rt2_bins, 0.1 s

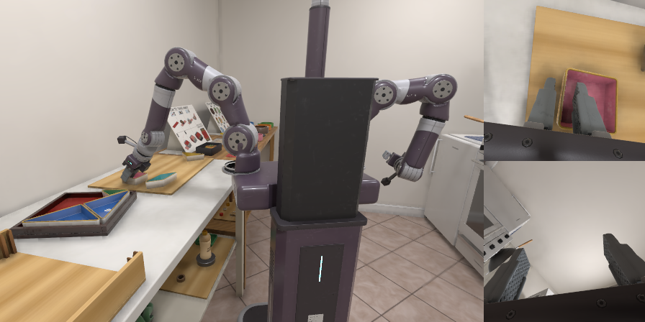R 193 -495 88, 88 -47 -9, 46 77 44, 94. L 234 617 47, 35 57 -74, 90 -43 10, 25. Base. Camera -769 286 382, 95 -12 -27, -12 -99 0

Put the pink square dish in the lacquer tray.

0 128 128 128 128 128 128 0 128 128 127 128 128 128 189 128 128 128
